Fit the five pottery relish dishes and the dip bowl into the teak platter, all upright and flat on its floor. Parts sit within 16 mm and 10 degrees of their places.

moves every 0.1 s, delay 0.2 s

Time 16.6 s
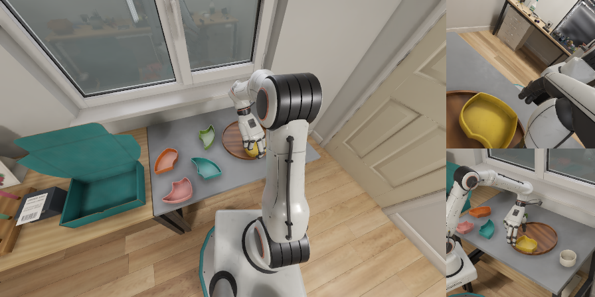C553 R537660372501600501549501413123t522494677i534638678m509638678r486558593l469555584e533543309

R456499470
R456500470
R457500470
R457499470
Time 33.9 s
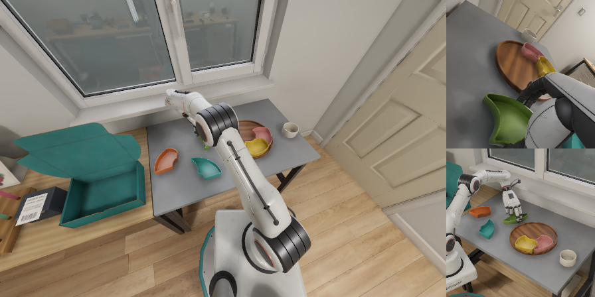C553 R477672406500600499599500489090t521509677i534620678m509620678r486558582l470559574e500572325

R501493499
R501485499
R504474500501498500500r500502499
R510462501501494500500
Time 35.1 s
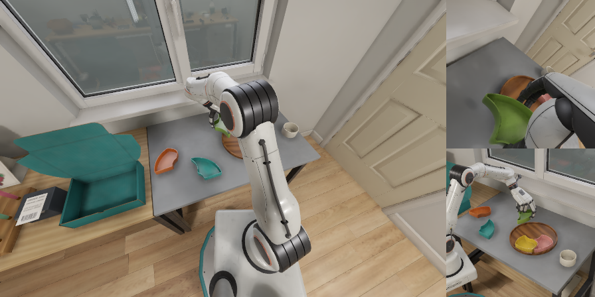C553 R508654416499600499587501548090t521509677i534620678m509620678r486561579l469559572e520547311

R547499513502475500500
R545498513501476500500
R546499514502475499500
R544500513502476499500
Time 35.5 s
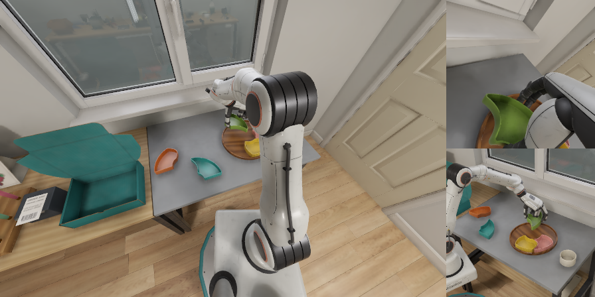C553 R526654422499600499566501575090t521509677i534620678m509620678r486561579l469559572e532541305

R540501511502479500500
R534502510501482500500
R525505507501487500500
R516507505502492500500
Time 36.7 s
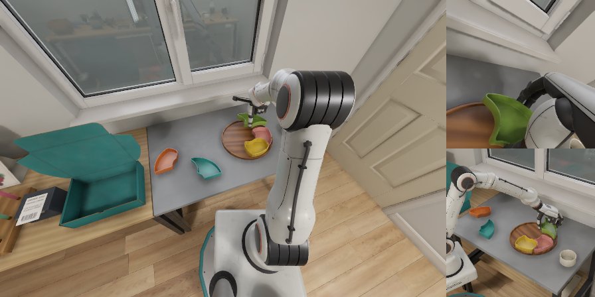C553 R548659428500600500530500595090t521509677i534620678m509620678r486561579l469559572e543541306

R500504499500500500500
R500504499
R501503499
R501504499
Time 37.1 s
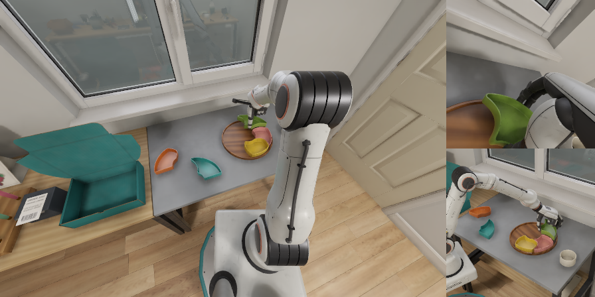C553 R548661428500600501530499595090t521509677i534620678m509620678r486561579l469559572e543541307

R500504499
R500504499
R500504499
R500504499
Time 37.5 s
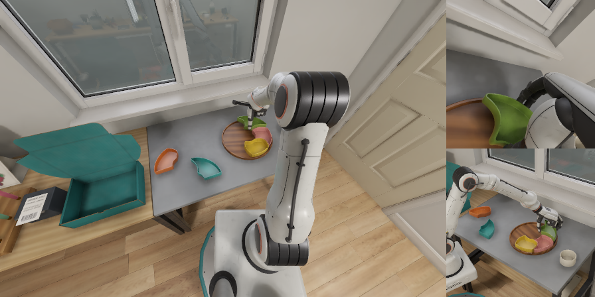C553 R548664428500600501530499595090t521509677i534620678m509620678r486561579l469559572e543542309

R500504500
R500504500
R501503499
R501503499
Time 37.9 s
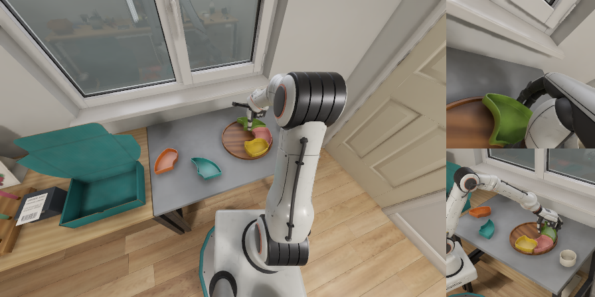C553 R548667429500600501530499595090t521509677i534620678m509620678r486561579l469559572e543543310

R501504499
R500504499
R500504499
R500504499
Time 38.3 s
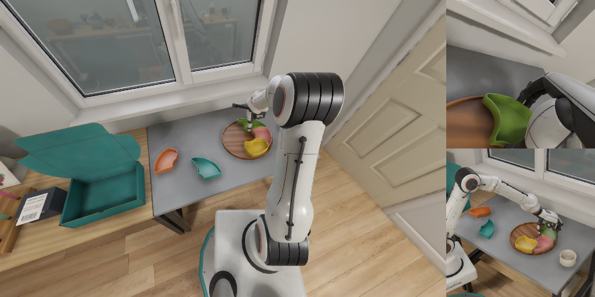C553 R548669428500600501530499595090t521509677i534620678m509620678r486561579l469559572e543544311

R500505499
R501498499
hold
R501499499
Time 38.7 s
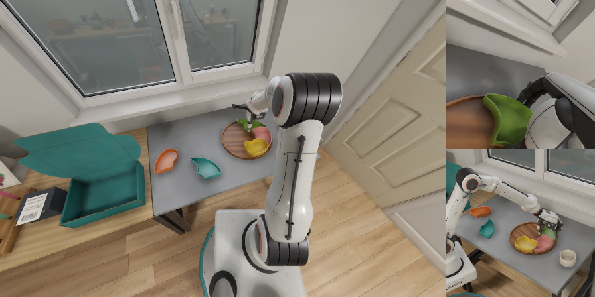C553 R548669429500600500530500595090t521509677i534620678m509620678r486561579l469559572e543544312

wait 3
Rt501520500i499490500m500490499
Rt500503500i500498500m500498500
Rt500499500i500501500m500501500
Rt500499500i500502500m500501500
Rt500499500i500502500m500502500
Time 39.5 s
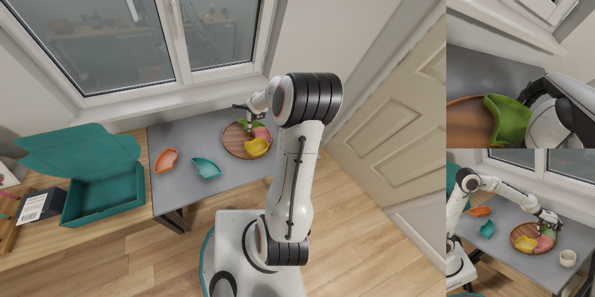C553 R548669429500600501530499595095t521506677i534622678m509622678r486561579l469559572e543544311

Rt500498500i500503500m500502500
Rt500493500i500508500m500510500r500498503l500498503
Rt500488500i500513500m500514500r500499505l500498505
Ri500513500m500513500r500495507l501496506
Rt500496500r500498508l501498507
Rr500500506l500500505
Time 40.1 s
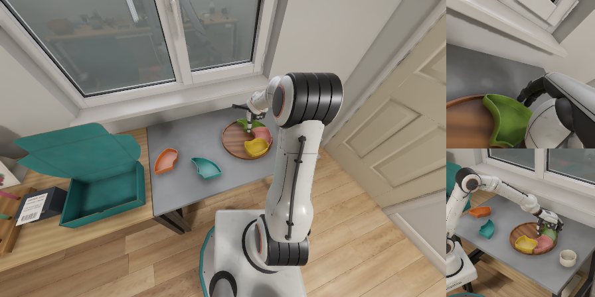C553 R548669429500600501530499595119t521495677i534635678m509635678r486559585l469557577e543544311

Rr500501505l500501504
R500496499l501500503
R500488499r500500503l501500502
R496481494r500499502l501500502
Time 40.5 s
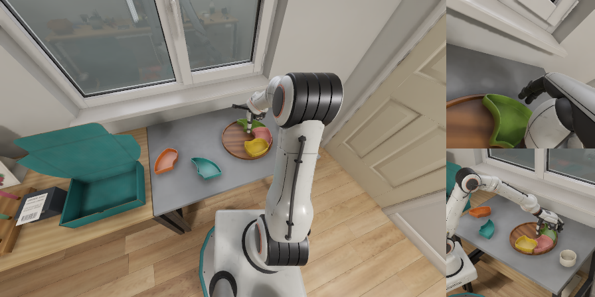C553 R548669429501600501530499595122t521495677i534638678m509638678r486558591l469556582e543544311

R486478482500502500500l500500501
R477482469500504500500
R470489462500505500500t501500500
R468496459499505500500
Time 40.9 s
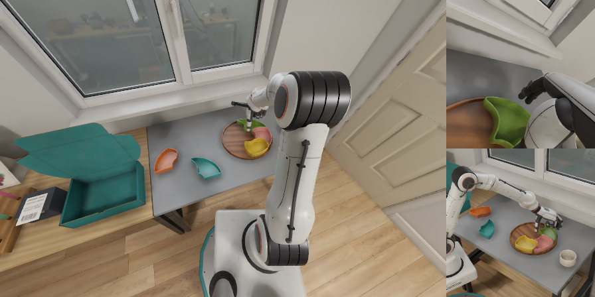C553 R544662423500600501532499595122t521495677i534638678m509638678r486557594l470556585e541538302

R467500457499505500500
R467501457499505500500
R467501457498505500500
R467501458498505500500
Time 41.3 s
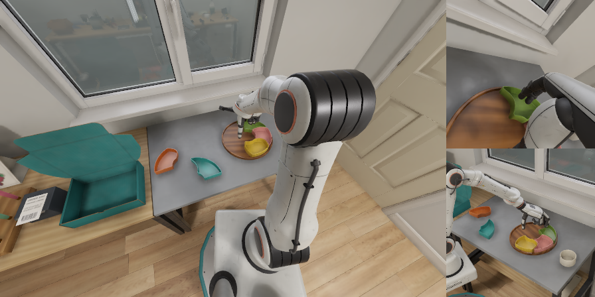C553 R530660406501600502540498592122t521495677i534638678m509638678r486557594l470556585e537533289

R467501458498505501500
R467502457498505501500
R468501457499505501500
R468501458499505500500
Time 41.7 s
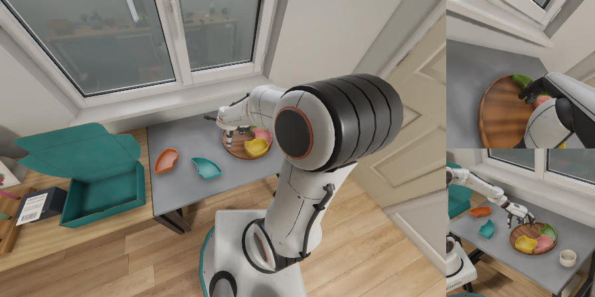C553 R516660388501600502547498588122t521495677i534638678m509638678r486557594l470556585e535530280

R467501458498505500500
R468501459498505501500
R468502458498505501500
R468503459498505501500
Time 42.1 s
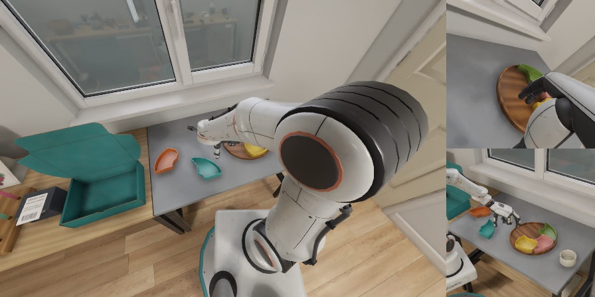C553 R500660367501600503555497583122t521495677i534638678m509638678r486557594l470556585e534529273

R468505459497505501500
R473507464497504501500
R482509476498503501500
R490510486
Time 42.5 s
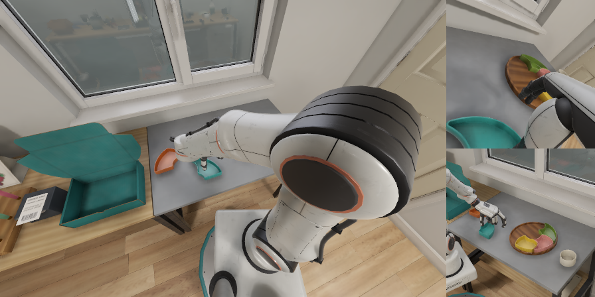C553 R487661352501600502561498579122t521495677i534638678m509638678r486557594l470556585e531530272

R496506494
hold
hold
hold
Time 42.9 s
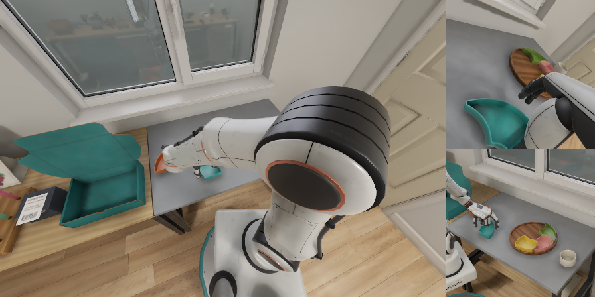C553 R483664346501600501562499578122t521495677i534638678m509638678r486557594l470556585e528530272

hold
hold
R501500500
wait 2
R500506501t500501500i500499500m500498500
R500512502t500504500i500496500m500495500
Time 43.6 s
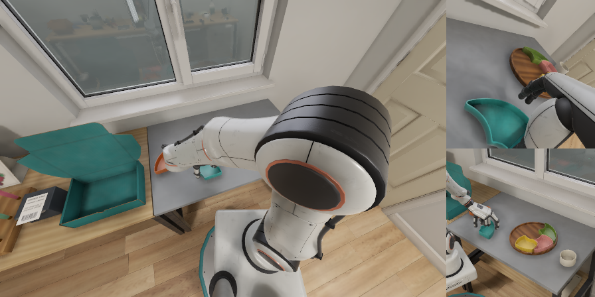C553 R483665346500600500562500578122t521495677i534638678m509638678r486557594l470556585e528530272

R500515501t500504500
R501514500t500504500i500496500m500495500
R501510500t500504500i500496500m500495500
R501505500t500504500i500496500m500495500
